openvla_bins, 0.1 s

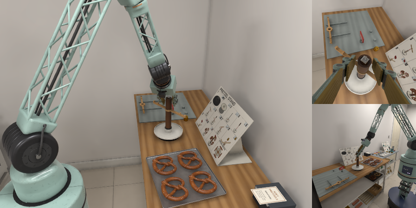R 74 -13 1372, 18 42 89, 96 12 -25, 54. Base. Camera 862, -2 -88 -47

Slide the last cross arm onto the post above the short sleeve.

127 125 122 128 128 128 79 128 128 128
